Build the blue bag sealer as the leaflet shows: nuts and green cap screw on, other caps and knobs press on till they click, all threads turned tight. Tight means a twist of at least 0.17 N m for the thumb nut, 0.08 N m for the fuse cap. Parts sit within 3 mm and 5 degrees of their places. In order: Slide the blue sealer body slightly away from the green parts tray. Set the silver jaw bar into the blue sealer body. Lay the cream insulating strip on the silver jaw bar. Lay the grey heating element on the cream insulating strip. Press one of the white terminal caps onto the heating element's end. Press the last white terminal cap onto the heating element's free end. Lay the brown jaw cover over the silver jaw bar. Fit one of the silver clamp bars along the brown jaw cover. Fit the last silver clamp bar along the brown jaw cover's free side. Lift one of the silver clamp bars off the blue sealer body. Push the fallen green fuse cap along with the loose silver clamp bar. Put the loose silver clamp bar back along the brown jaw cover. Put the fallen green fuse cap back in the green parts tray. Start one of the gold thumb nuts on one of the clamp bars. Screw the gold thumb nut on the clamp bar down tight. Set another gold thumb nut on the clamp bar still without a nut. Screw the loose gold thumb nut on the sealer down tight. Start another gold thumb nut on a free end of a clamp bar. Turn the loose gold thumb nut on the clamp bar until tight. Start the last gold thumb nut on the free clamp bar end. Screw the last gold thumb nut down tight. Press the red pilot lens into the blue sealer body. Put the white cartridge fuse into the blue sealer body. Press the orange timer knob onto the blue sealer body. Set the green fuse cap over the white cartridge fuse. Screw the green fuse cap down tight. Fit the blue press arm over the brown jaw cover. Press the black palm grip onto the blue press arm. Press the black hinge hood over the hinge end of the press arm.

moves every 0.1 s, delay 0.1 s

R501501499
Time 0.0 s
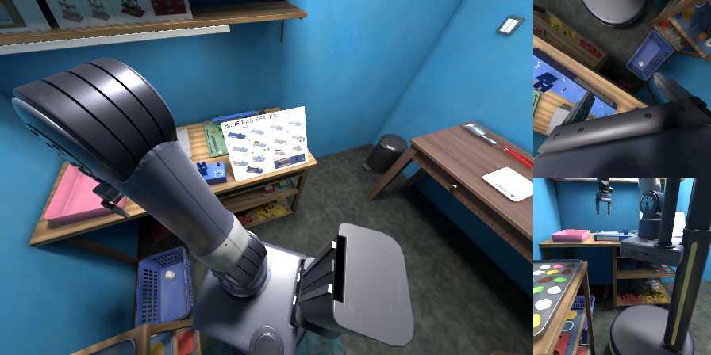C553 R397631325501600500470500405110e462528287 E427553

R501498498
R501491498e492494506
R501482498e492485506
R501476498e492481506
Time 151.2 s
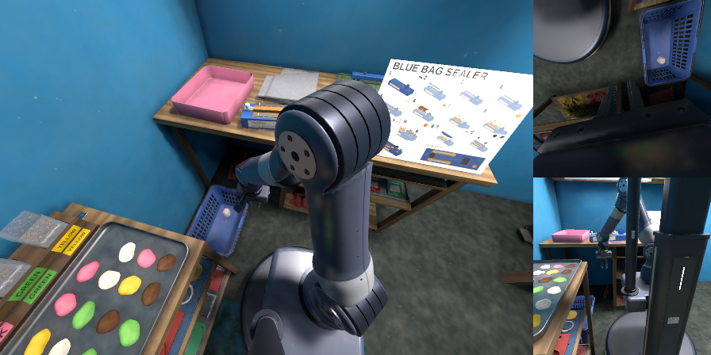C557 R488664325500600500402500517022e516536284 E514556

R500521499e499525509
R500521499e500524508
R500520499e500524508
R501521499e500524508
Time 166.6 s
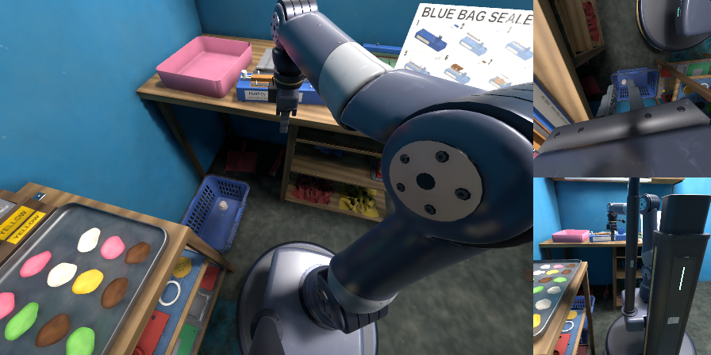C556 R512588351500600500491500400022e537525267 E514556

R500479498e497482513
R500480498e497483513
R500480499e497483514
R500480499e497483514
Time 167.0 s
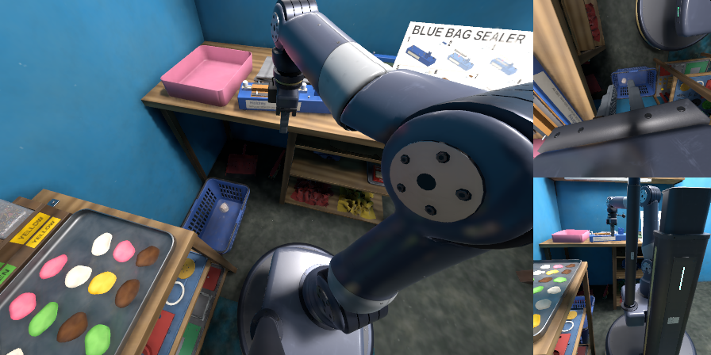C556 R512588351500600500491500400022e537525266 E514556

R501481499e497483514
R501482498e497483514
R500484498e497483514
R500489498e497486514
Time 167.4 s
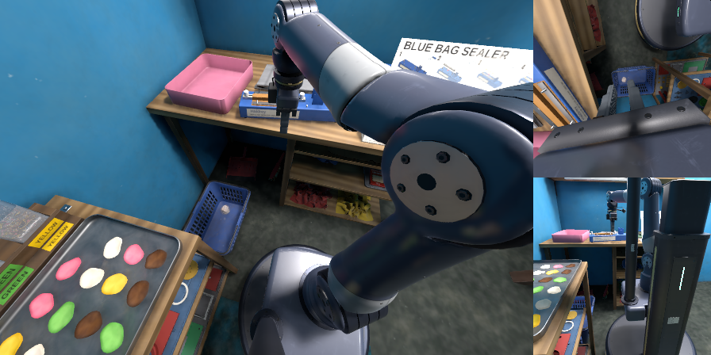C556 R512589351500600500491500400022e537525266 E514556

R500494499e497493514
hold
hold
hold
hold
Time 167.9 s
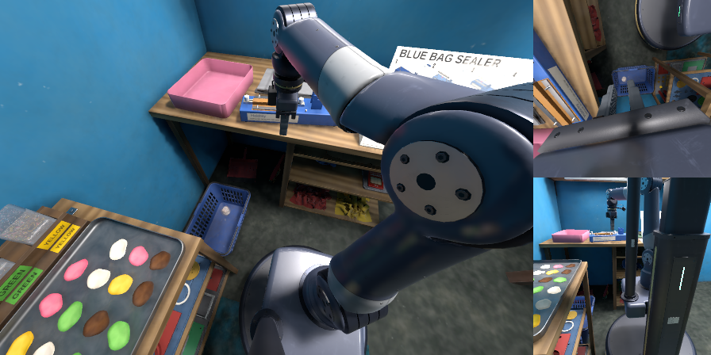C557 R512590351500600500491500400022e537525266 E514556

R504502511
R507504525
R511506537
R513505544
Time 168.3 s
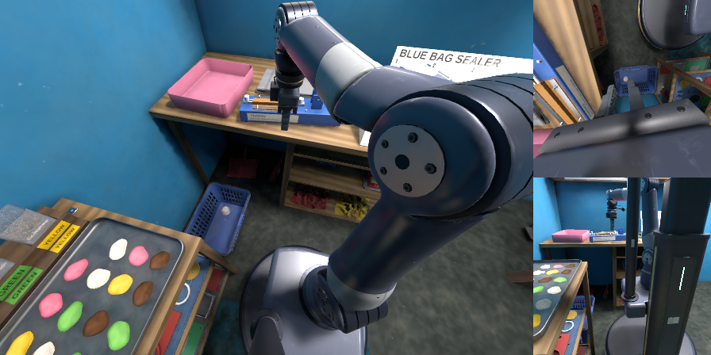C556 R515591361500600499491499400022e536527275 E514556

R514506549
R513507550501500499500
R513507546
R512506540
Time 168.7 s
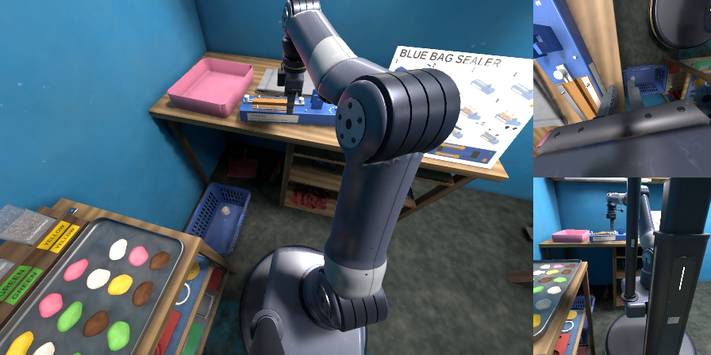C557 R520593380500600499491499400022e535534290 E514556

R510505533
R508504526
R506503519
R504503511
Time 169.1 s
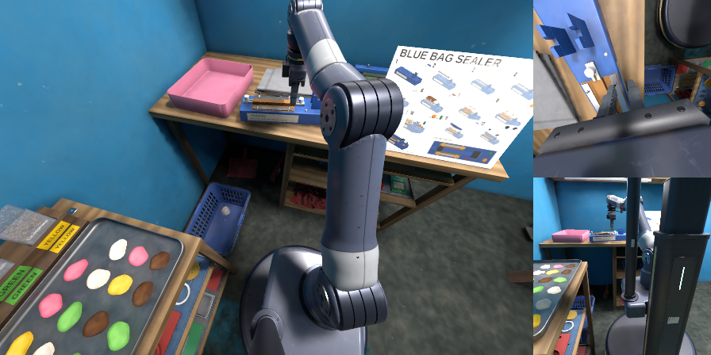C557 R524595395500600500491500400022e534546308 E514556

R502502504
hold
hold
R501501497
hold
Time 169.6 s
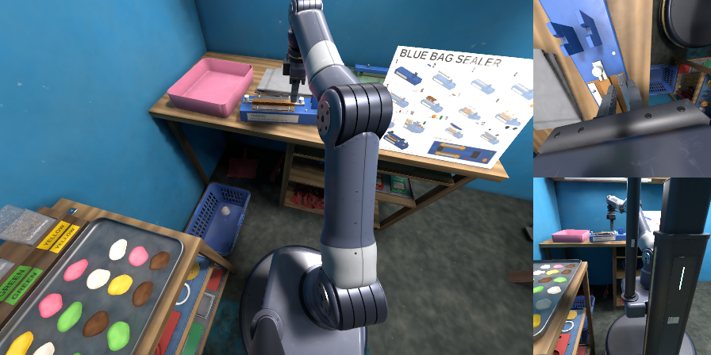C557 R525595397500600500491500400022e534548310 E514556

hold
hold
hold
R501501497
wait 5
R500510499
R500519501
R500524500
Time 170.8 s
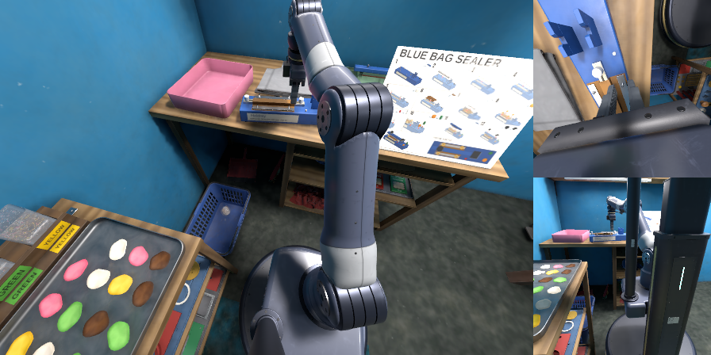C557 R525599398500600500491500400022e534548310 E514556

R500522499
R500517498
R500512498
R501506498
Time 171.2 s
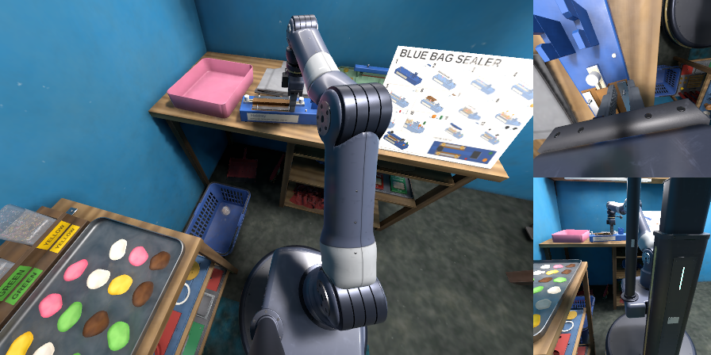C557 R524607398500600500491500400022e534548310 E514556

hold
hold
hold
R500501498500500500478
R500500498
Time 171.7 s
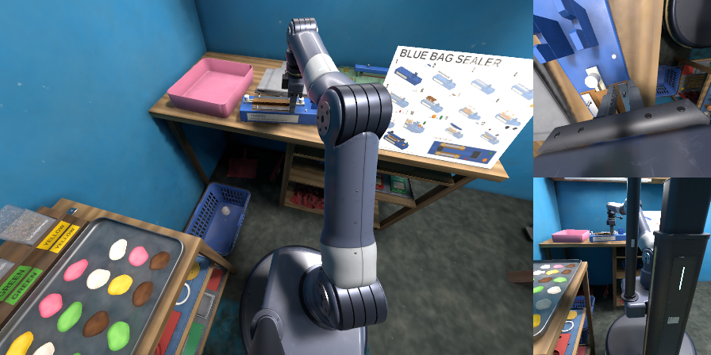C557 R525607398500600500491500400021e534548310 E514556

hold
hold
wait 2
R501495497
R501490497
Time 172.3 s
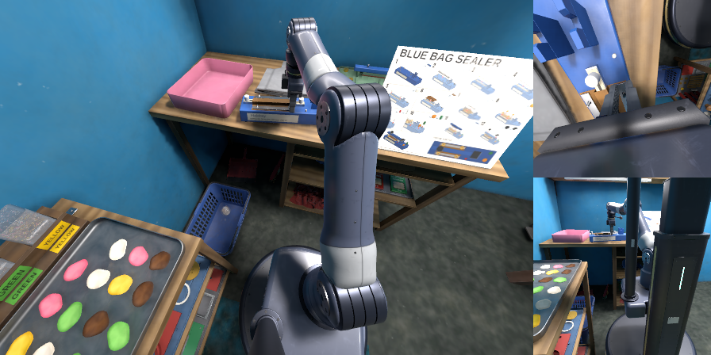C557 R524607398501600500491500400016e534548310 E514556

R501487497
R500487497
R500487497
R500488497
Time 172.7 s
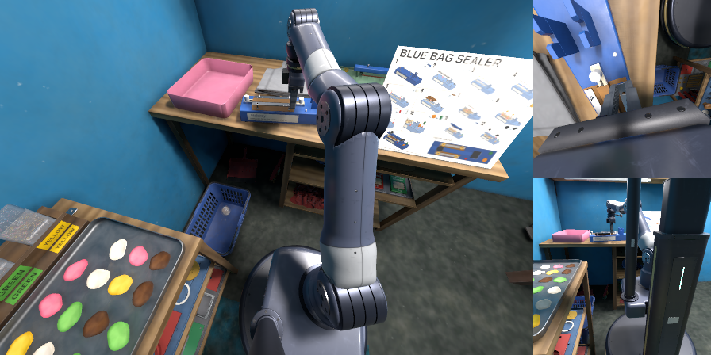C557 R524601398501600500491500400016e534548310 E514556

R501493497
hold
hold
hold
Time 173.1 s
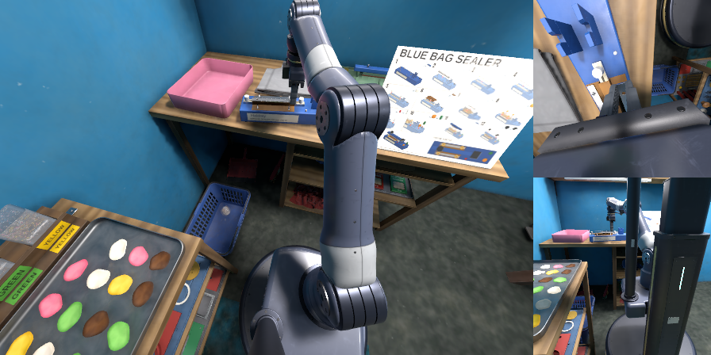C557 R525599398501600500491500400016e534548311 E514556

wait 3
R497499485
R494498471
R491497460
R489499453
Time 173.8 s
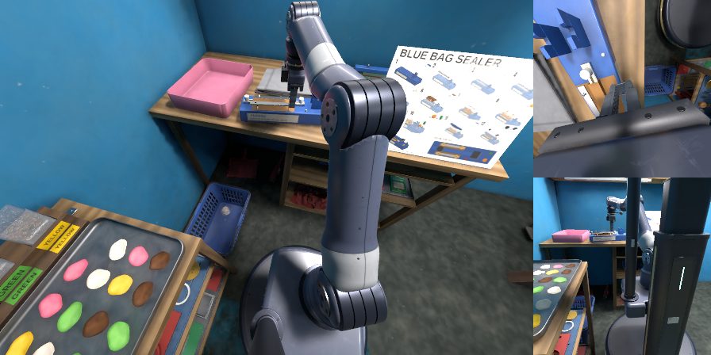C557 R522598388501600500491500400016e534540300 E514556

R487500448
R488501447
R489501450
R489501454
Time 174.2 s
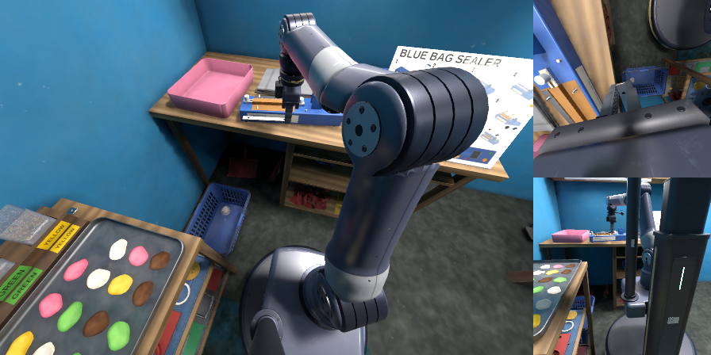C557 R517598367501600500491500400016e535529280 E514556

R491501461
R493500467
R495500475
R496500481
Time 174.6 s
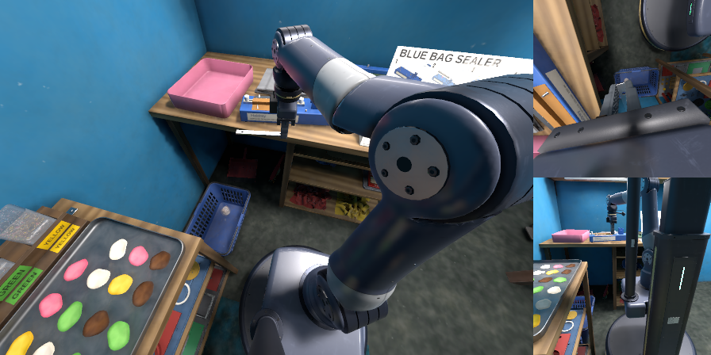C556 R513598353501600500491500400016e537525269 E514556

R498501489
hold
hold
hold
R500501499
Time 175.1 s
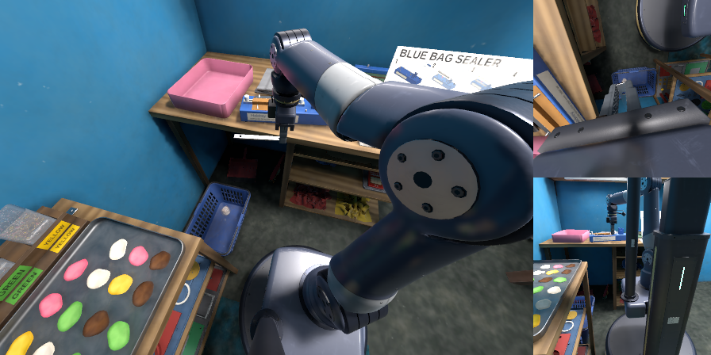C557 R513599350501600500491500400016e537525267 E514556

R500505499e497508514
R500510499e497514513
R500515499e498519513
R500519498e498522513
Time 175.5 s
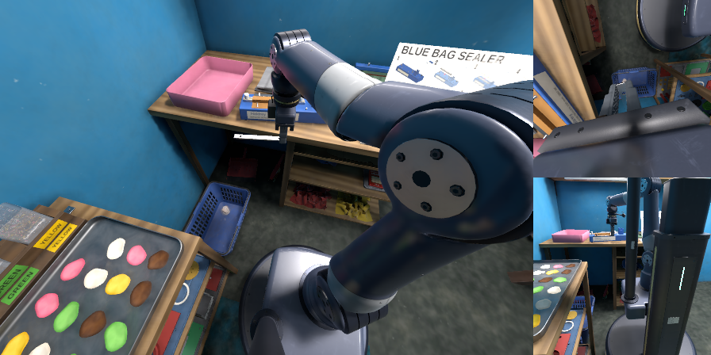C556 R513599350501600500491500400016e537525267 E514556

R500523498e497524513
R500527499e497525514
R501525499e497525514
R501522498e498524513
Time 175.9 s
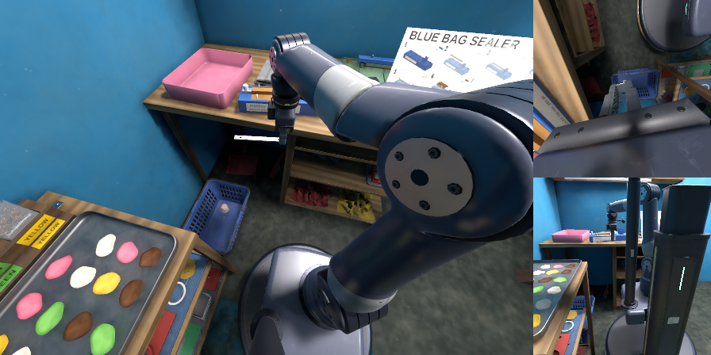C557 R513601351501600500491500400016e537525268 E514556

R500519498e498523512
R500520499e498523513
R500519499e498523513
R500521499e498523513
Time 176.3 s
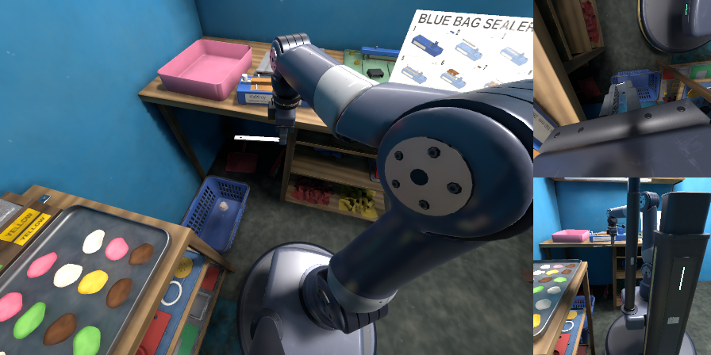C557 R513600351501600500491500400016e537525268 E514556

R500520498e498523512
R500519498e498524512
R500519499e498524512
R500522499e498524512
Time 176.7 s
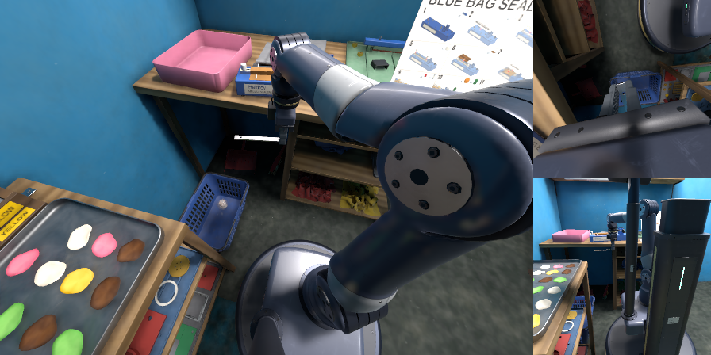C556 R513600351501600500491500400016e537525268 E514556

R501522499e498524512
R501521499e498524512
R500520499e498524512
R500520499e498524511
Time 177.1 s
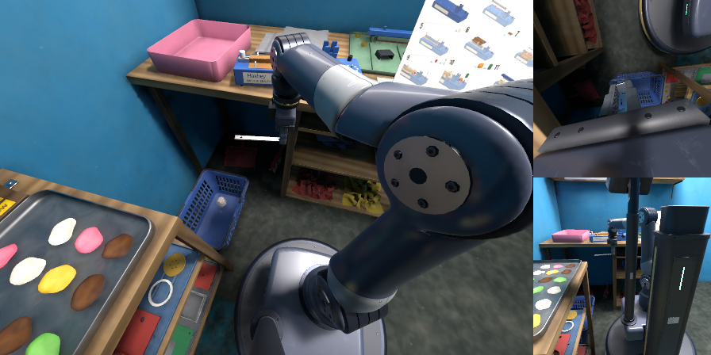C557 R513600351501600500491500400016e537525268 E514556

R500521498e498524511
R500521499e498523511
R500520499e498523511
R500519499e498523511
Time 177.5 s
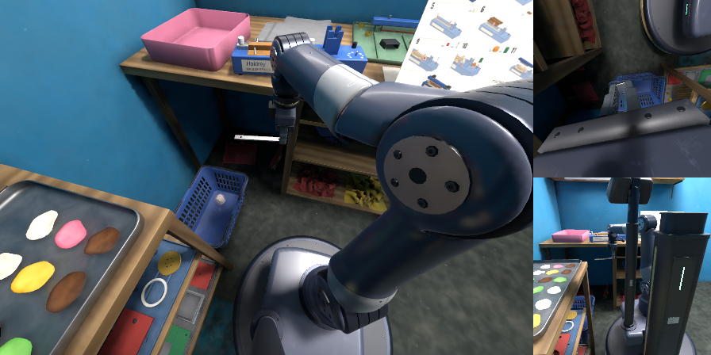C557 R513600351501600500491500400016e537525268 E514556

R500517499e498523510
R500513499e498522510
R500508499e498515510
hold
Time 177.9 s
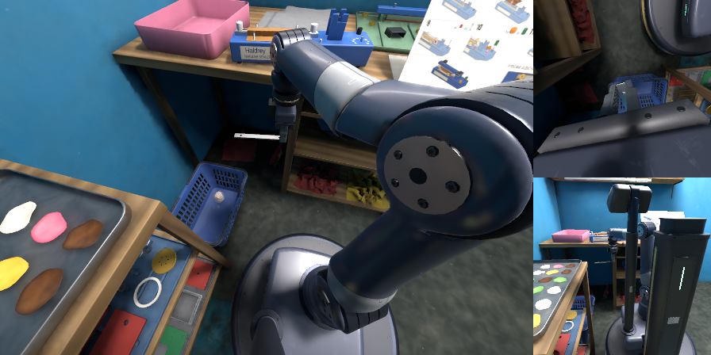C557 R513598351501600500491500400016e537525268 E514556

hold
hold
hold
hold
R504515498
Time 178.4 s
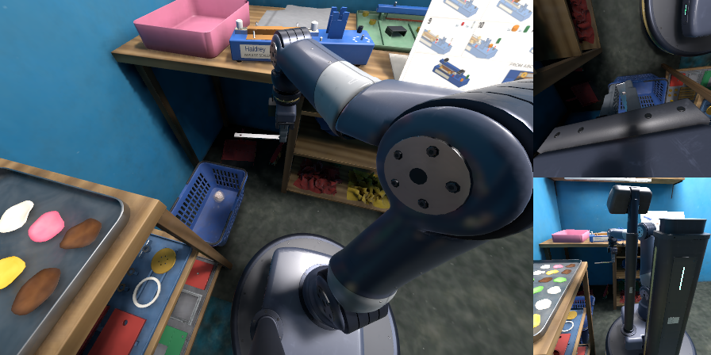C556 R513598351501600500491500400016e537525268 E514556

R508530498
R511543498
R512551498501502500500
R514558497501506500500
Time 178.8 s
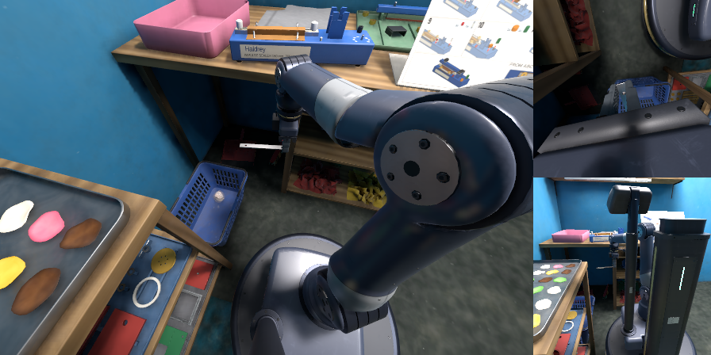C556 R517615351501600500490500400016e537526271 E514556

R515561497500510500500
R515560497500511501500
R515561497501511501500
R517561497501512500500
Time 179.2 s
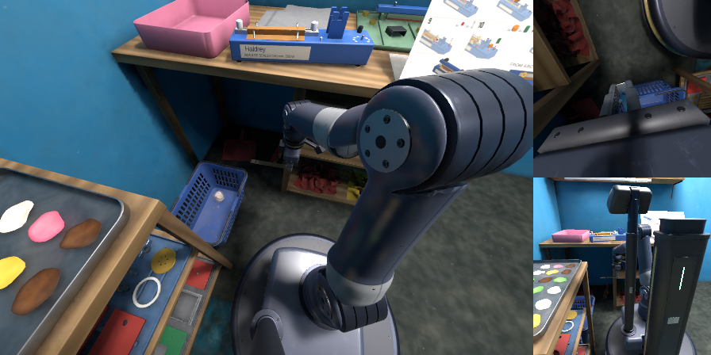C557 R523642349500600500475500403016e536529282 E514556

R518559497500512500500
R521558496500511500500
R524557496501511500500
R527557495501511500500
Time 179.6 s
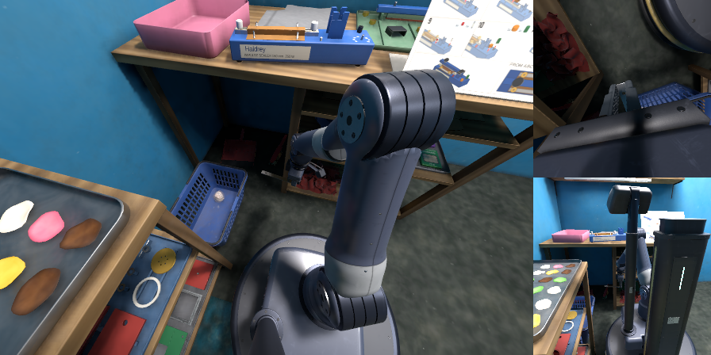C557 R532667348500600500458500409016e537538298 E514556

R530554495501511500500
R533553494500512500500
R535551494500512500500
R537551494501511500500
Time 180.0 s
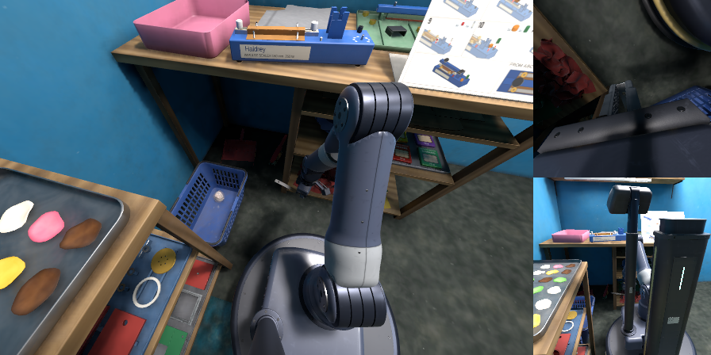C557 R546690345500600500443500418016e545551315 E514556

R537549494501511500500
R537550494500512500500
R536551494500511500500
R534553495501511500500
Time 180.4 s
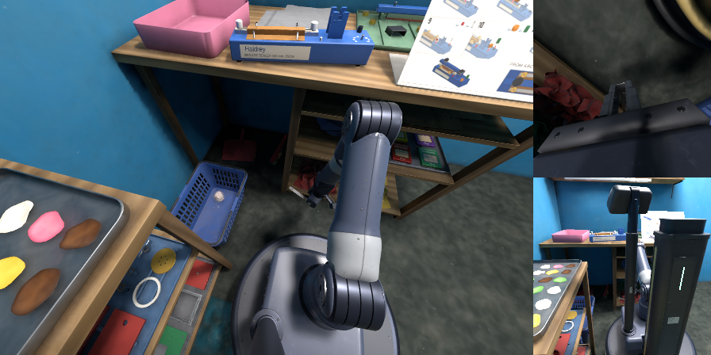C557 R562712343500600500430500429016e558569327 E514556

R531554496501511500500
R527555498500509500500
R524554499500507500500
R519551500
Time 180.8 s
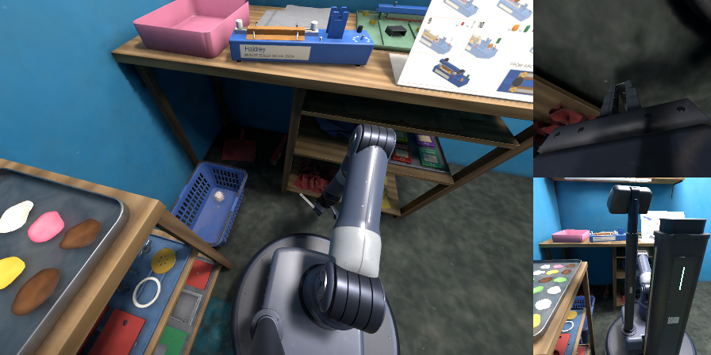C557 R574736342500600499420499439016e571592333 E514556

R515547500
R512539501
R509532501
R506523501
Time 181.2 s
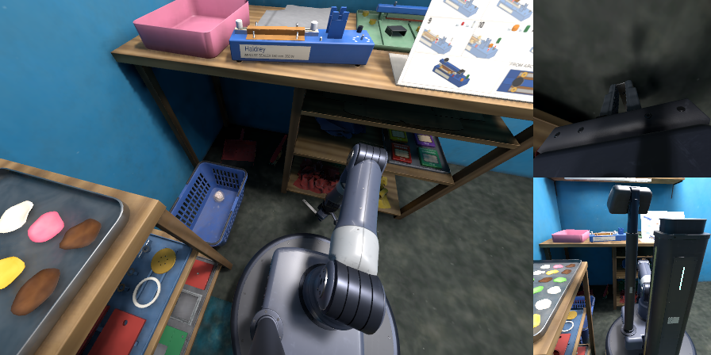C557 R579754342500600500420500440016e576610334 E514556

R504517500
R502508500
R500502500
hold
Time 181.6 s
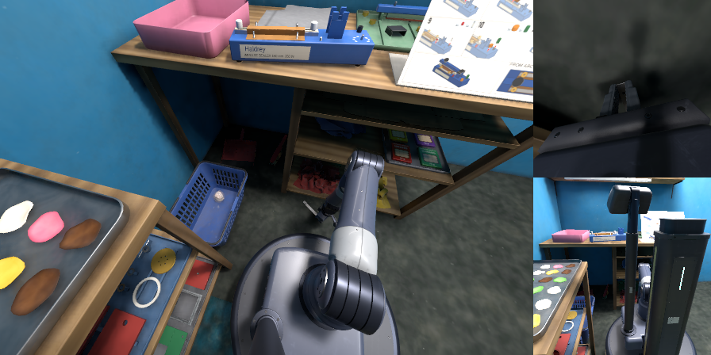C557 R580758342500600500420500440016e577614334 E514556

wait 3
R499500500
R499501501
hold
R499500500
hold
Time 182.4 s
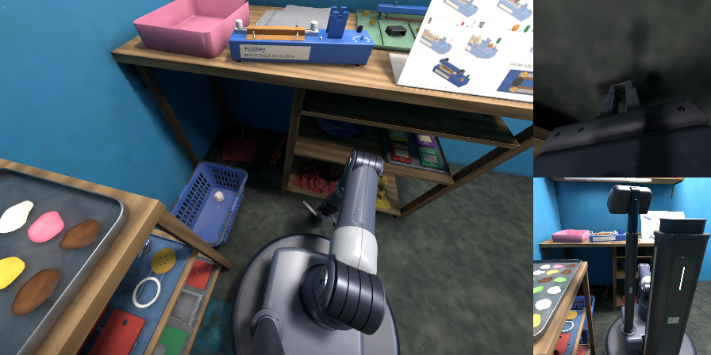C557 R580758342500600500420500440016e577614334 E514556

hold
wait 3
R499500505501503500500
R498500510501507500500
R496500516500511500500
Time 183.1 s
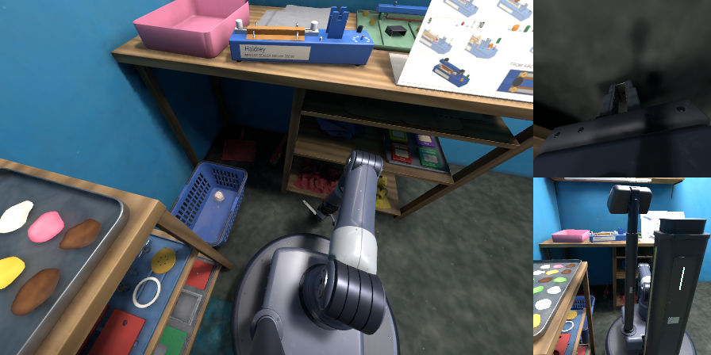C557 R580758345500600500417500444016e576614334 E514556

R493500521500513500500
R491500524500515500500
R491500524501515500500
R490499526501515500500
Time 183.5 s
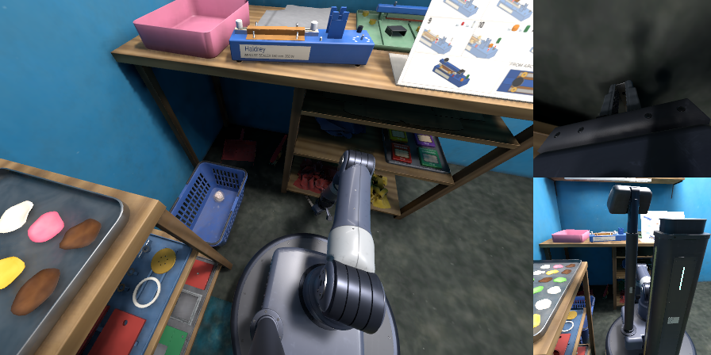C557 R577758353500600500408500460016e572615336 E514556

R490499526501515501500
R491500524500513501500
R492500519500511500500
R492500515501508500500
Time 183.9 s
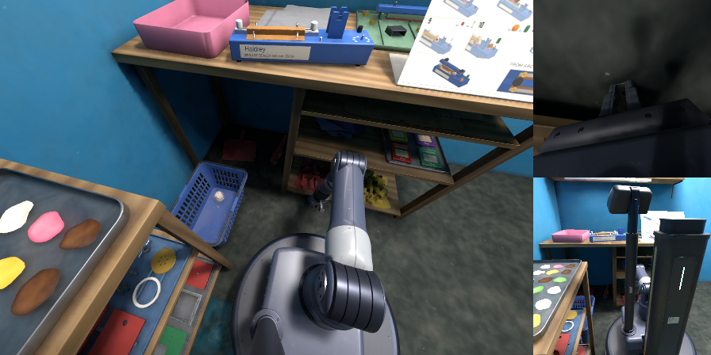C557 R573758365500600500402500482016e565618337 E514556

R493499512501504500500
R494500507501500500500
R495500503500497500500
R495500501500496500500
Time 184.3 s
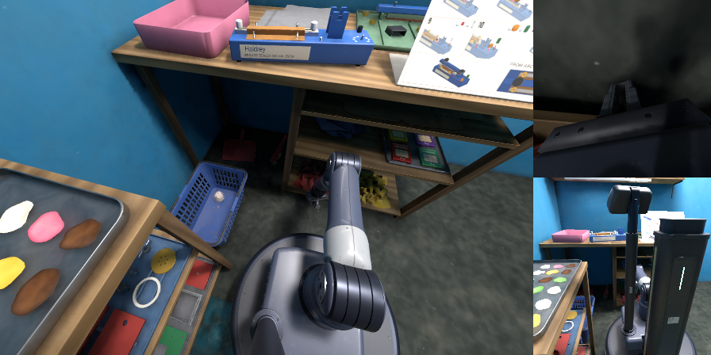C557 R570758368500600500401500484016e563619338 E514556

R496500501500495500500
R496500500501495500500
R496500500501496500500
R496500500500496500500
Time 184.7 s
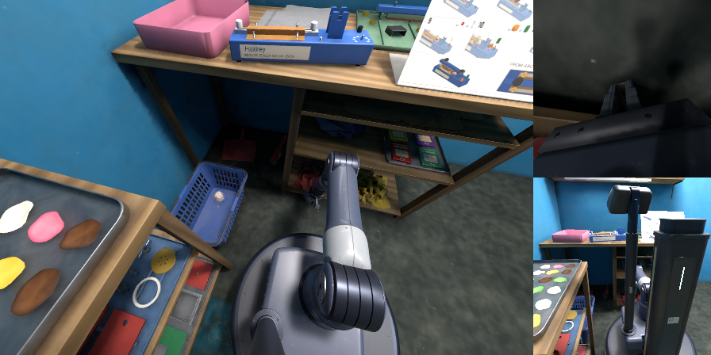C557 R568758369500600501403501477016e562619338 E514556

R495500499500496500500
R495500499500496500500
R495500499500495500500
R495500499500495500500
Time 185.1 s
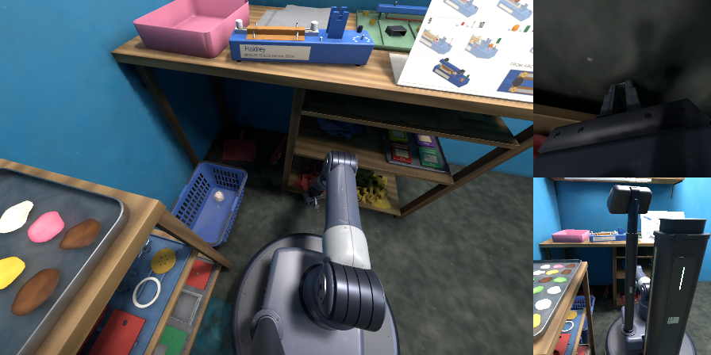C557 R566758368500600500404501471016e560619338 E514556

R495500499500496500500
R496500499500496500500
R496500499500495500500
R496500499500495500500
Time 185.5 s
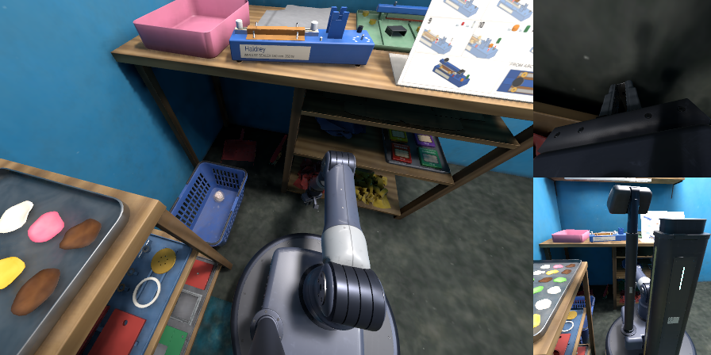C557 R565758368500600500406500465016e559618339 E514556

R497500500500496500500
R498500500501497500500
R500500499501496500500
R508499496500495500500
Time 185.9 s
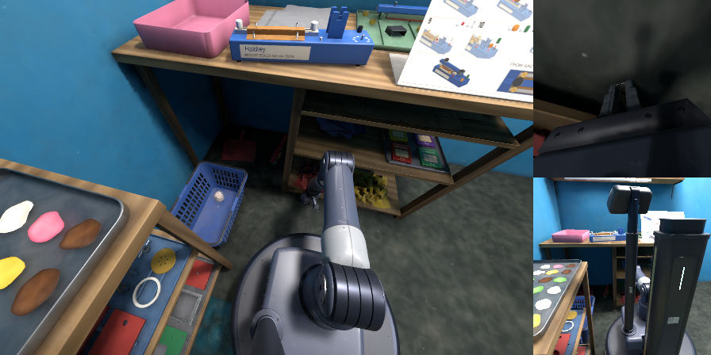C557 R564758368501600500409501459016e558618339 E514556

R516499492500493500500
R520499486500490500500
R520499481500486500500
R516498478500484500500
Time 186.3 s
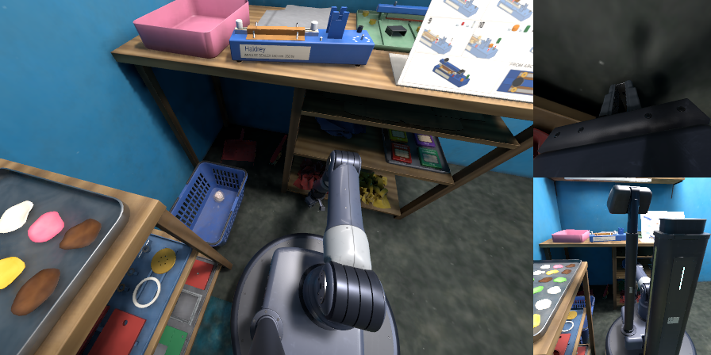C557 R571758363500600500416500446016e565617338 E514556

R509497476500483500500
R499494476500485500500
R490491476500489500500
R477492480500491500500
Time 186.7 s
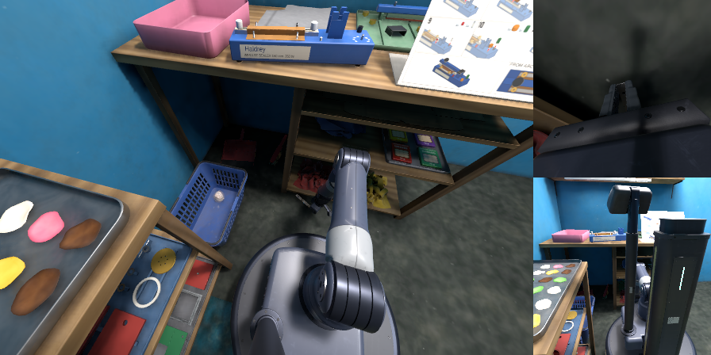C557 R571755352500600500430500429016e567612337 E514556

R465495488500493500500
R457498495500495500500
R454499501500497500500
R451500506500498501500
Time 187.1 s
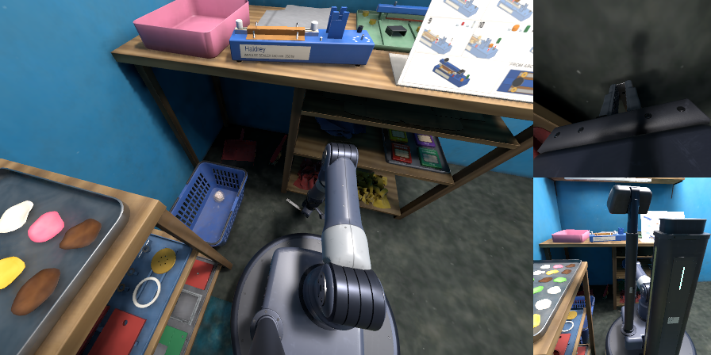C557 R554753350501600500436500423016e552609340 E514556

R450501509
R449502510
R452502511
R462506508
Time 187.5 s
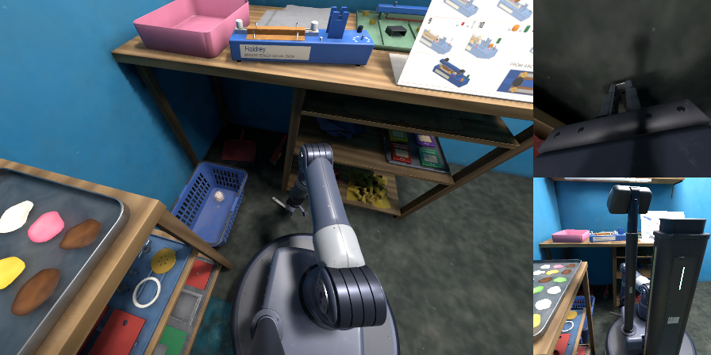C557 R534754354500600500437500423016e534611340 E514556

R471510506
R476512505
R478511505
R487507502
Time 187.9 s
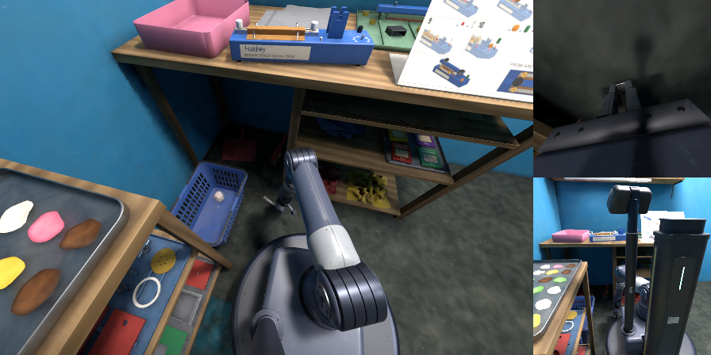C557 R522759357500600500437500423016e525616338 E514556

hold
hold
hold
hold
hold
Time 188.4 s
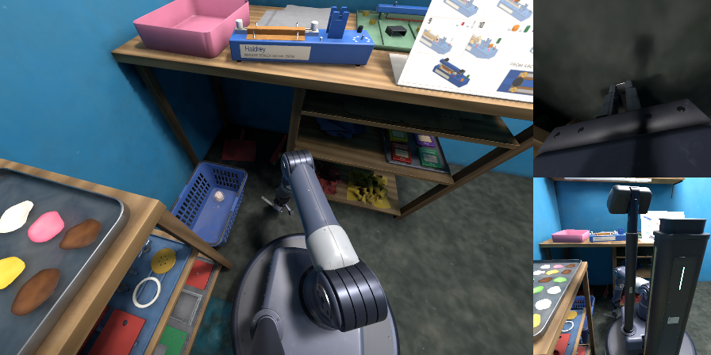C557 R521759357500600500437500423016e525617338 E514556

R501500500
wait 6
R509497498501500500500
R520494496
R536495493
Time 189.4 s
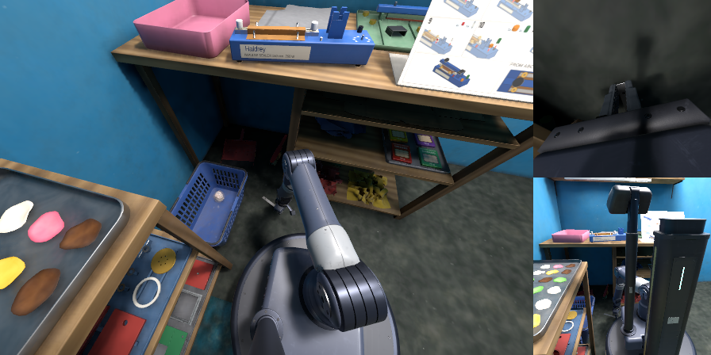C557 R526758356500600500437500423016e528615339 E514556

R549497490500501500500
R555499487500502500500
R556500487500502500500
R556500487500502499500
